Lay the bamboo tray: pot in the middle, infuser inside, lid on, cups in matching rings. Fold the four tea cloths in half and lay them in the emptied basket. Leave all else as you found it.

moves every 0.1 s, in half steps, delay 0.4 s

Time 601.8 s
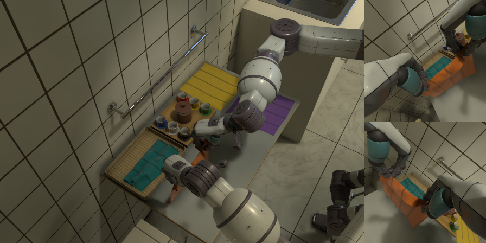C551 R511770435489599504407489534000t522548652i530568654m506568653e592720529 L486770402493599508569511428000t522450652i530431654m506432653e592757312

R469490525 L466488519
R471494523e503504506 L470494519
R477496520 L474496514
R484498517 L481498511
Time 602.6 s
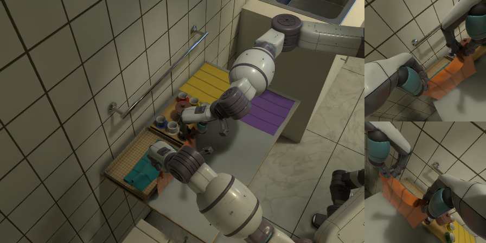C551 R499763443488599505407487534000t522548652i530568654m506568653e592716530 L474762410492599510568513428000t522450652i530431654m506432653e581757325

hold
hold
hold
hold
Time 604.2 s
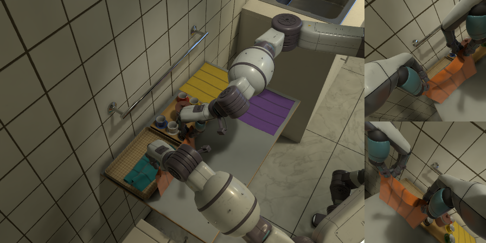C551 R498763444487599505407486534000t522548652i530568654m506568653e592716531 L473762410491599510568513428000t522450652i530431654m506432653e579757327

hold
hold
hold
hold
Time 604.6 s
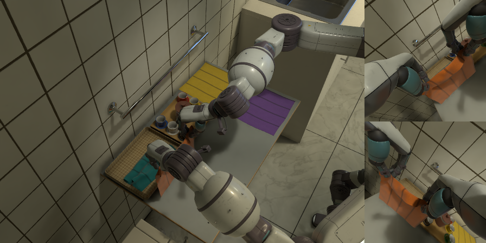C551 R498763444487599505407486534000t522548652i530568654m506568653e592716531 L473762410491599510568513428000t522450652i530431654m506432653e579757327

hold
hold
R496506503 L496504499
R492512503 L492506501
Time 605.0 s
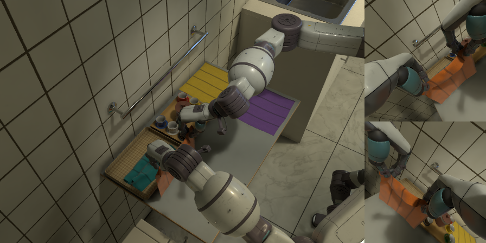C551 R498763444487599505407486534000t522548652i530568654m506568653e592716531 L473762410491599510568513428000t522450652i530431654m506432653e579757327

R487518506500500502500 L488510502500500502500
R483524507 L484512504
R479528507500500502500 L483514507500500502500
R479528507 L479514507502500502500
R475526510500500502500 L477514509503500504500
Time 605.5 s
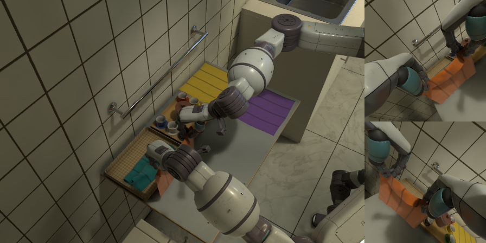C551 R497764444487599505407486534000t522548652i530568654m506568653e592716530 L473763411491599510568513428000t522450652i530431654m506432653e579757327

R473520512 L476514514
R472516516500500502500 L474512516
R472514518 L472510516
R472514518500500502500 L470512519500500502500
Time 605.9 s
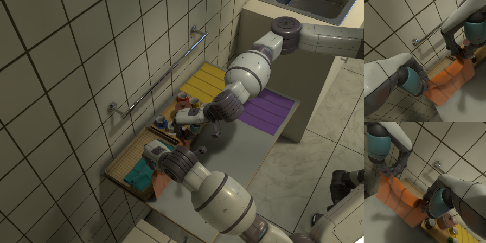C551 R493769445486599505407485534000t522548652i530567654m506568653e592718529 L469765412490599511568515428000t522450652i530431654m506432653e578759330

R474512516 L470512517
R474514516501500504500 L472512516502500502500
R474514516 L474512516
R476516518 L474514516
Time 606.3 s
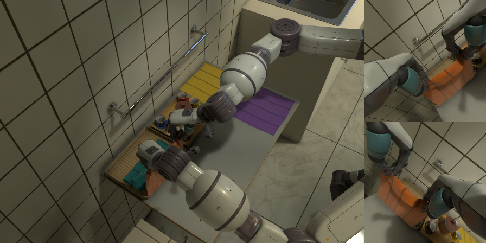C551 R487772448485599505407484534000t522548652i530567654m506568653e592720528 L463768415489599512567516428000t522450652i529431654m506432653e575759335

R476516518502500502500 L474514518500500502500
R476520518 L474518518
R476518518500500502500 L474518516501500504500
R476518518501500504500 L474518516503498504500
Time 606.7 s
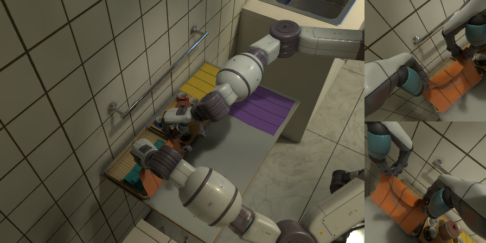C551 R481775452484599505407483534000t522548652i530567654m506568653e592721528 L457771419489599513567517428000t522450652i529431654m506432653e572760341

R476518518 L476518516
R476518518501500504500 L476518518503500504500
R476518518501500504500 L476518516
R478520515501500504500 L476518516503500504500
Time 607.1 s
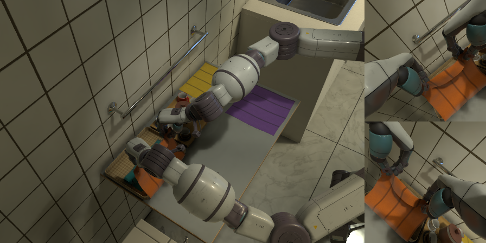C551 R476778455483598506408482533000t522548652i530567654m506568653e592723526 L451774423488598513567518428000t522450652i529431654m506432653e569761347

R478520515503500504500 L476518516503500504500
R476520518503500506500 L476518516503500504500
R476520518503500508500 L474516518505500503500
R476518518503500508500e501520494 L474516518505500505500
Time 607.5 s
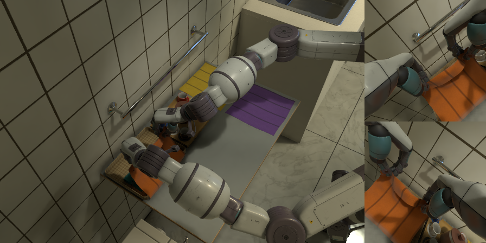C551 R471782459481598507408480533000t522548652i530567654m506568653e591724525 L446778426486598515567521429000t522450652i529431654m506432653e567761352

R474516518501500506500 L474516516505500505500
R475516520501500506500 L474516516505500505500
R475518520503500508500 L474514516505498505500
R475516520503500510500 L476514518505498507500
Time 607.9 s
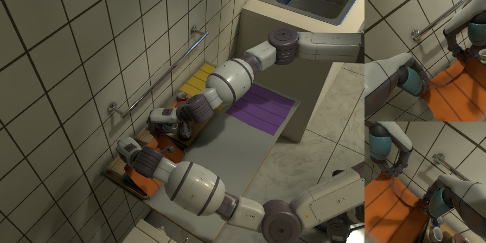C551 R465786462477597508409476533000t522548652i530567654m506568653e591726523 L441782430484597518566524429000t522450652i529431654m506432653e565762358

R474514518503500510500 L476512518505500507500
R476510518503500508500 L476508516505500505500
R478510515503500508500 L476506516505500505500
R480508515503500508500 L479506511505500505500
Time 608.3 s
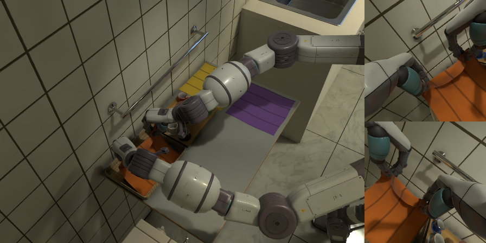C551 R460789466473596510410472533000t522548652i530568654m506568653e591729521 L435785434481596521566529430000t522450652i529431654m506432653e564762364

R484508513503500506500 L485506510505500505500
R489504508501500504500 L491504505
R495502505 L494502503
R498500502500500502500 L496500501
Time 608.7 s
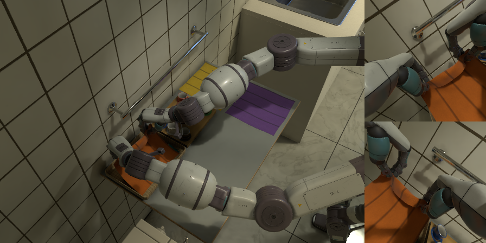C551 R454791470468594512412466532000t522548652i530567654m506568653e591731519 L429787437477594525564534431000t522450652i529431654m506432653e562762370

hold
R500502500
hold
L500500500
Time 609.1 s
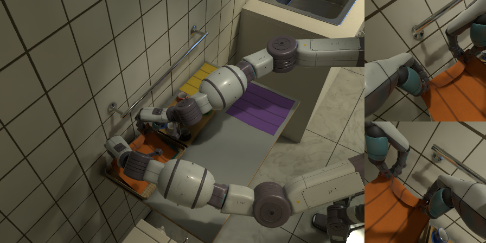C551 R451792472465593513413463532000t522548652i530567654m506568653e591732518 L427788439475593527563537432000t522450652i529431654m506432653e562762373

R501496504 L500496502
R501494506 L501494506
R499488510 L501490510502500502500
R498488512 L502488512
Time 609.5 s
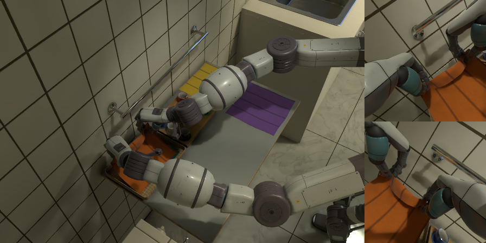C551 R451792472465593513413463532000t522548652i530567654m506568653e591732518 L427788439475593527563537432000t522450652i529431654m506432653e562761373

R496492513 L500494512
R495504509 L498504510
R493514505 L497516507
R492520499 L494520503
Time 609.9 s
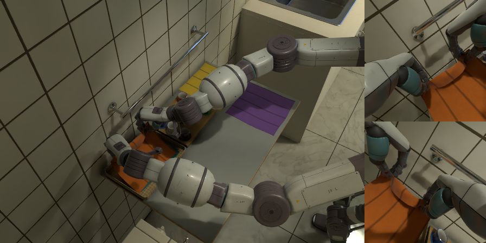C551 R451791473465593513413463532000t522548652i530567654m506568653e591732519 L427787440474593527563538432000t522450652i529431654m506432653e562762373

R496522499 L494520499498498498500
R498522498500498498500 L496520499
R500522498499498496500 L500520500497500496500
R500522498497500494500 L500522500495500497500
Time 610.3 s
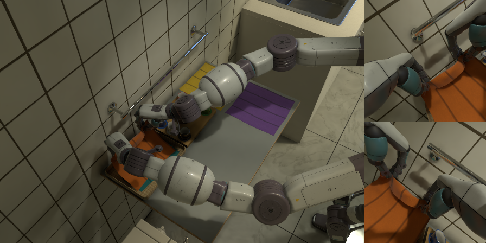C551 R450792475465593513413463532000t522548652i530567654m506568653e591732519 L426787442474592528563538432000t522450652i529431654m506432653e561762375

R500522498 L498520498495500497500
R500520498499500496500 L500520498495500497500
R498516500499500496500 L500516500
R500512500 L500514500498500498500
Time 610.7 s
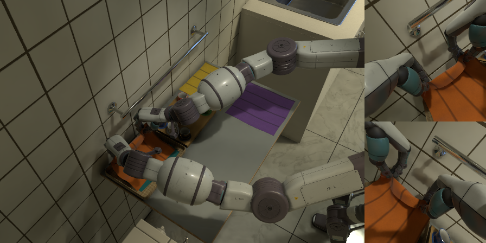C551 R449796474466593512412464531000t522548652i530567654m506568653e591734516 L426791442475593527564537432000t522450652i529431654m506432653e561761377

R500510500498500498500 L500510500
R500506500 L500504500498500498500
R500502500 L500502500
hold
